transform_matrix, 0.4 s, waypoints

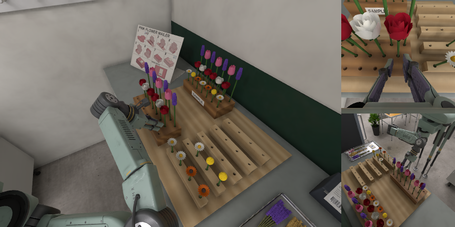R 681 180 123, 65 1 -76, 1 -100 0, 24. Base. Camera 549 -226 645, 31 60 -74, 88 -47 -2
matrix: 0.762 0.009 0.648 0.681 0.006 -1.000 0.007 0.180 0.648 -0.002 -0.762 0.123; gripper: 0.024
base: 0.000 0.000 0.000

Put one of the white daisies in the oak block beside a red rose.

matrix: 0.765 0.006 0.645 0.666 0.006 -1.000 0.002 0.179 0.645 0.002 -0.765 0.127
